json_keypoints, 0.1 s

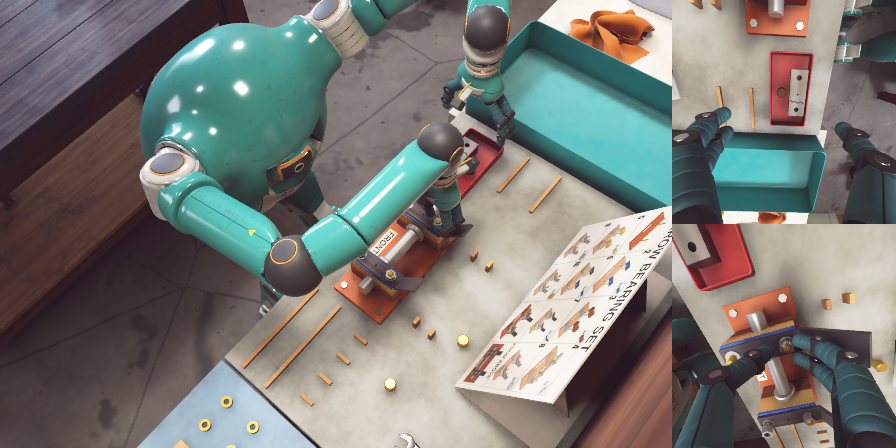R 466 50 106, -1 1 -100, 96 -26 -1, 19, tips 0 -19 146, 12 17 147, -12 17 147. L 421 236 175, -1 0 -100, -100 4 1, 115, tips 0 66 145, 12 -65 146, -12 -65 147. Base. Camera 816 -483 1209, -39 32 -86, 76 64 -11
{"right": {"points": [466.8, 49.4, 225.7, 447.2, 55.2, 105.9, 484.9, 44.9, 105.6], "thumb": [0.0, -18.8, 145.6], "index": [11.5, 17.3, 146.6], "middle": [-11.5, 17.5, 146.7]}, "left": {"points": [421.4, 236.2, 295.2, 353.4, 239.2, 175.5, 488.1, 233.7, 174.8], "thumb": [0.0, 66.4, 145.2], "index": [11.5, -65.4, 146.5], "middle": [-11.5, -65.4, 146.8]}, "base": [0.0, 0.0, 0.000]}

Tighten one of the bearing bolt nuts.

{"right": {"points": [467.4, 48.2, 225.5, 447.6, 44.1, 105.6, 485.6, 53.9, 105.4], "thumb": [0.0, -19.2, 145.4], "index": [11.5, 17.6, 146.7], "middle": [-11.5, 17.8, 146.8]}, "left": {"points": [421.4, 236.2, 295.1, 353.2, 239.2, 175.5, 488.2, 233.7, 174.7], "thumb": [0.0, 66.8, 145.2], "index": [11.5, -65.8, 146.4], "middle": [-11.5, -65.8, 146.7]}}
